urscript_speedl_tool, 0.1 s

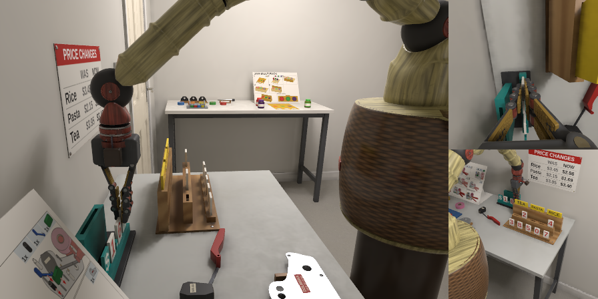R -227 353 641, -1 100 0, 99 1 10, 5. Base. Camera 430, 1 30 95, 100 -2 0

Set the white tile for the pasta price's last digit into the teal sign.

speedl(in_tool([-0.001, -0.002, 0.028, 0.00, 0.00, 0.00]), a=5)
rq_move(255)
set_base([0.000, 0.000, 0.00])
